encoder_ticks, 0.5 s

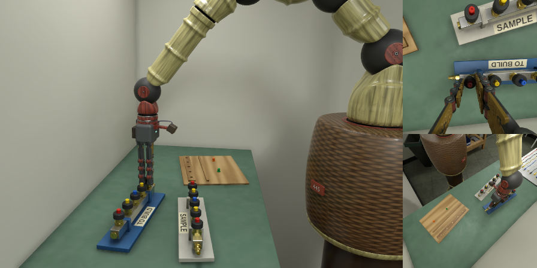R joints 23 45 31 67 0 37 1, 650 -265 931, 0 0 -100, 42 91 0, 27. Torso joints 410. Base. Camera 771 769 1333, -27 -93 -24, -96 27 3
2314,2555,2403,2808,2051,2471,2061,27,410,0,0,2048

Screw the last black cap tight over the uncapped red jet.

2315,2554,2404,2810,2053,2471,2384,17,410,0,0,2048
